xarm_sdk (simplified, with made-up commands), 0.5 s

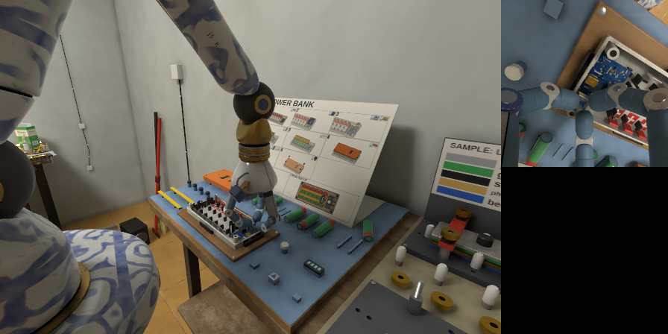R 429 25 897, 0 0 -100, -18 98 0, 12, tips 0 -15 132, 11 7 132, -12 7 132. Base. Camera 197 -349 1184, 48 81 -33, 86 -51 -1
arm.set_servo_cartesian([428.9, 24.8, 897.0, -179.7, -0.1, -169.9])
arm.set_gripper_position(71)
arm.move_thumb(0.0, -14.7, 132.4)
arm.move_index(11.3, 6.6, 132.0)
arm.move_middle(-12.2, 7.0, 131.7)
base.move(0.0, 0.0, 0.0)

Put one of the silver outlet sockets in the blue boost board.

arm.set_servo_cartesian([427.9, 26.3, 888.1, -179.7, -0.1, -169.2])
arm.set_gripper_position(0)
arm.move_thumb(0.0, -13.6, 131.4)
arm.move_index(9.4, 5.3, 130.4)
arm.move_middle(-10.0, 5.8, 130.3)
base.move(0.0, 0.2, 0.0)
